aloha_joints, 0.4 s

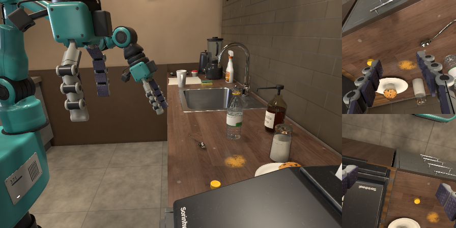R joints 13 10 95 0 90 -13, 508 -287 328, 0 0 -100, 0 100 0, 116. L joints -11 17 121 3 65 -2, 611 57 204, 41 -12 -90, 22 98 -3, 56. Torso joints 229. Camera 643 -646 447, 0 93 -36, 100 -2 -4
[-0.186, 0.292, 2.111, 0.050, 1.129, -0.039, 0.49, 0.227, 0.176, 1.658, 0.003, 1.570, -0.227, 1.00, 0.229]

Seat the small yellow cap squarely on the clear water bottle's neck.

[-0.331, 0.548, 2.336, 0.018, 0.941, 0.016, 0.49, 0.291, 0.200, 1.655, 0.000, 1.570, -0.291, 1.00, 0.229]
